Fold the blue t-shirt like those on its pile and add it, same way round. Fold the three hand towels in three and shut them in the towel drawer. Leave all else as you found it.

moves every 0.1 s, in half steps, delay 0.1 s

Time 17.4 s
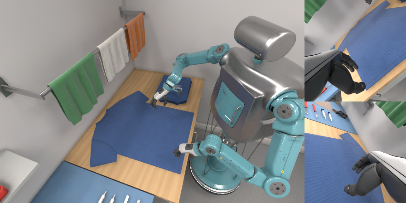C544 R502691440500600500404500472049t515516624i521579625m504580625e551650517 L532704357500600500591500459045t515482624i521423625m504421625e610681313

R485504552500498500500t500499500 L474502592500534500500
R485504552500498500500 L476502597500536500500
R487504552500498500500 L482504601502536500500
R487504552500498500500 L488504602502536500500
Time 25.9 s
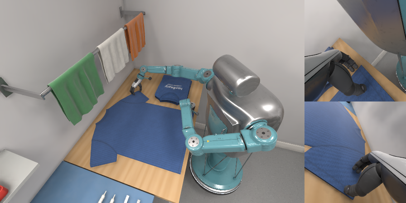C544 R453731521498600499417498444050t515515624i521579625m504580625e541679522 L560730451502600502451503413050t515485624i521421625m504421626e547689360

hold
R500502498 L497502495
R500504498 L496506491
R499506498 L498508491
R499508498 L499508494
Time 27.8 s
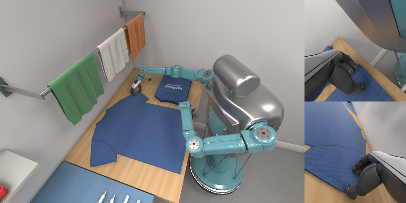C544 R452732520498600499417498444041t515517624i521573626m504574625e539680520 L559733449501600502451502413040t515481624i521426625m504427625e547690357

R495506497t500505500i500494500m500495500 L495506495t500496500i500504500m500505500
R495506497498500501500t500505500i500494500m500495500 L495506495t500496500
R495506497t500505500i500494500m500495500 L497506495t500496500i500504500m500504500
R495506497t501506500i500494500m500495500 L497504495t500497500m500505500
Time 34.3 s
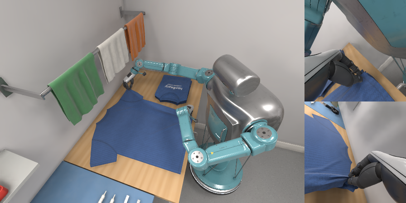C544 R441699498489599494415488450000t515536625i522549625m504548625e534672517 L555720437509598518457520412000t515462625i522449626m502451625e547687339

R490480475 L497496489504498499500
R489482469500502502500 L497496489505498497500
R486486464500504502500 L497496489505498495500
R485486459500504502500 L497498489505498497500
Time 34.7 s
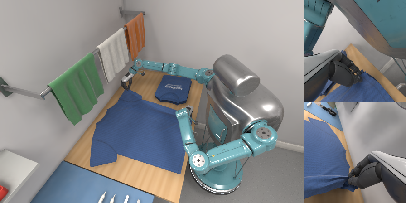C544 R438695492487599493414486452000t515536625i522549625m504548625e532671515 L554719435510597522459524412000t515462625i522449626m502451625e548689335

R484488457498504501500 L497498489504498499500
R484490455498504501500 L497498487505498497500
R485492453500504502500e484494482 L497498487505498497500
R484494455500504502500e488494483 L497498489505498497500
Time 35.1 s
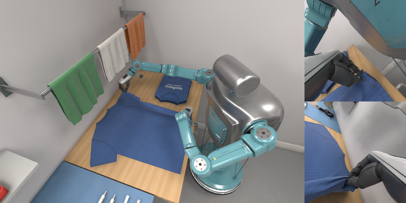C544 R435693482486599493412485455000t515536625i522549625m504548625e528671511 L553719433511596526461528412000t515462625i522449626m502451625e549690331

R486496457500502502500 L496500491504498499500
R486498464500502502500 L496500491504500499500
R489500469500502502500 L498500493502500499500
R494500482 L499500496
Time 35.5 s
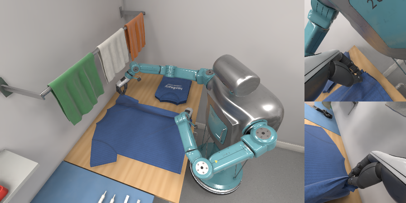C544 R432693474485599493412483456000t515536625i522549625m504548625e526670507 L552718431512595528462531413000t515462625i522449626m502451625e551692329

L500500498
hold
R500500500
hold
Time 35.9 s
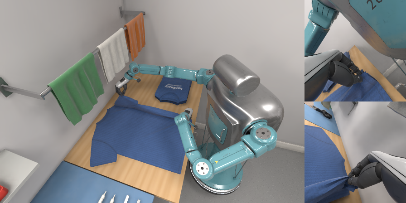C544 R432693473485599493412483456000t515536625i522549625m504548625e525670506 L552718431512595528462531413000t515462625i522449626m502451625e551692329

hold
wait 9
R500500498
R496504491 L499502498502500500500
R493508480 L498504493504498499500
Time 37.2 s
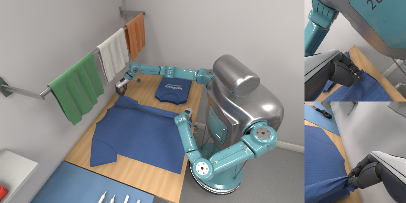C544 R432693473485599493412483456000t515536625i522549625m504548625e525671506 L552719431512595528462531413000t515462625i522449626m502451625e551692329

R490508473500502500500 L496504491505498497500
R489510470 L496504491505500497500
R489512469 L496506491505500497500
R488516464500502500500 L497506489507500498500
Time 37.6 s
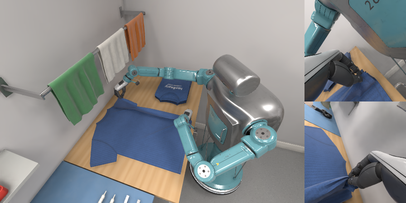C544 R429695466485599493411483457000t515536625i522549625m504548625e523671502 L552720429514594532463535414000t515462625i522449626m502451625e553695326

R488516464 L497506487507498498500
R486518464500502500500 L495508486507498498500
R486520464 L495508488507500498500
R487522462500502502500 L495508488507500498500
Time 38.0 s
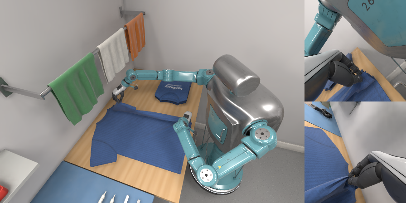C544 R426699458485599493411483458000t515536625i522549625m504548625e520673496 L551721426516591537465540416000t515462625i522449626m502451625e556698323

R489526462 L497508489507498498500
R488526464500502500500 L497508489507498498500m503512493
R488530466 L497510487507500498500
R488530466 L497512487507500498500
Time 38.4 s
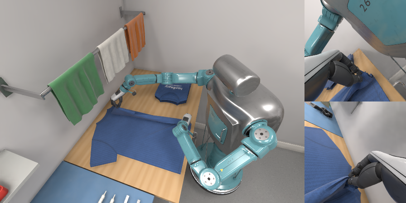C544 R423705450485599493410483460000t515536625i522549625m504548625e518674489 L550723424517589542466545418000t515462625i522449626m503452625e559701321

R488532466 L498510489507498498500
R489534469 L498510491507498498500
R491536471 L496512491507498498500
R490536475 L496512491505500497500
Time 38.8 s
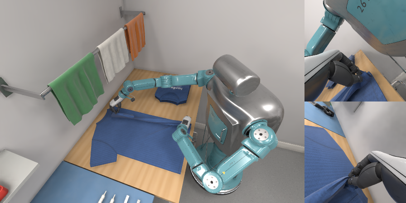C544 R421712444485599493410483460000t515536625i522549625m504548625e516676482 L549725422518586547468550420000t515462625i522449626m504452625e563704319

R491534479 L498510491505500497500
R494532482 L500510492505498497500
R496532485 L499510494505498497500
R495532486 L499510494504500499500
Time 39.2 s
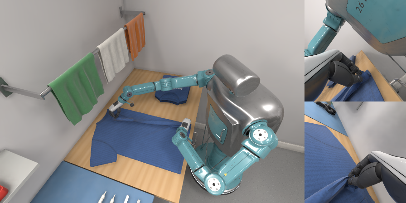C544 R419720439485599493410483460000t515536625i522549625m504548625e516678477 L549727420520584550470554421000t515462625i522449626m504452625e566706318

R495530488 L497510495504500499500
R496528491 L499508496
R498526493 L501508496502500499500
R499526494 L499508496502502499500
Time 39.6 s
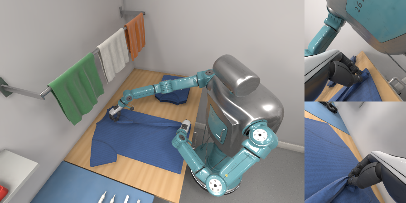C544 R419725437485599493410483460000t515536625i522549625m504548625e516679473 L549729419520583552470556423000t515462625i522449626m504452625e567708318

R499522496 L499506498502500499500
R499518498 L500504498e501500496
R499510498 L500504498502500500500e499498496
hold
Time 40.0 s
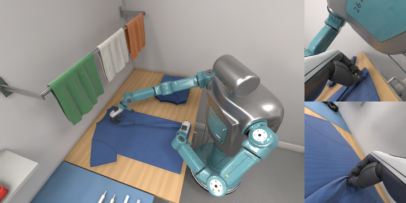C544 R419730437485599493410483460000t515536625i522549625m504548625e516680470 L549730419521582553470557424000t515462625i522449626m504451625e568709317

hold
L500500500
hold
Rt506539479i496474486m501489493 Lt505461479
Rt504528487i497485492m501497496 L500500500496500501500t503472487i498516492m501504497
Rt501504497i499505499m500512500 L500500500493500502500t501495497i499497499m500490500
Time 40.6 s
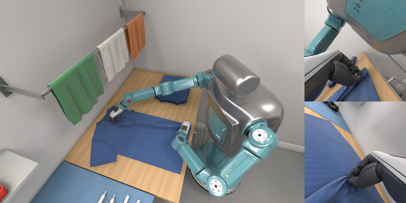C544 R418730436485599493410483460000t515536625i522549625m505549625e516681470 L549730419520582553470557423000t515462625i521449626m504451625e567708317

Rt500487499i500519501m499518500 L500498502491500502500t500512499i500487499m500480501
Rt500483500i498518500m499516500 L501498502489500503500t500515500i502482500m500482501
Rt500481500i498521499m500516500 L502498500489500503500t500517500i502483499m500486500
Rt500492500i499509499m500508500 L500498500489500503500t500507500i501492500m500495500
